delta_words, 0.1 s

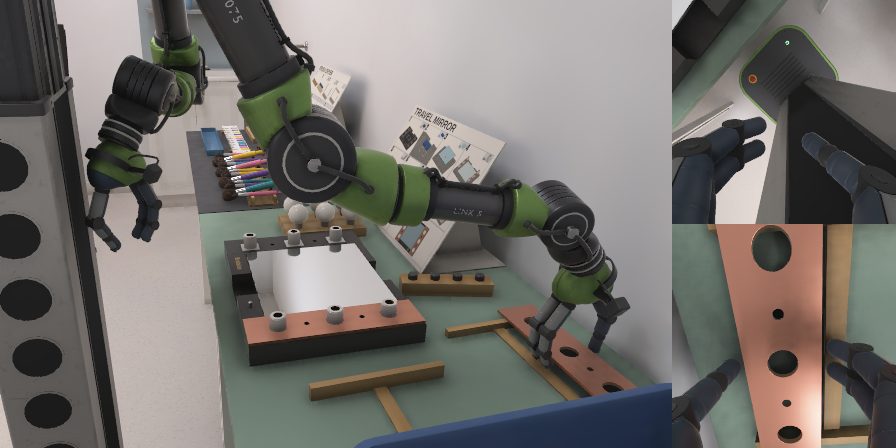R 367 480 719, 0 100 0, -95 0 -32, 79, tips 0 -49 146, 12 47 147, -12 47 147. L -320 354 815, 4 100 1, -54 3 -84, 33, tips 0 25 145, 12 -24 147, -12 -24 146. Base. Camera 505, 1 37 93, 100 -3 0

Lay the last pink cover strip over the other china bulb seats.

R right 0 close 9t500504500i500495500m500495500 L right 0 close 1t500500500i500499500m500500500 B500500500
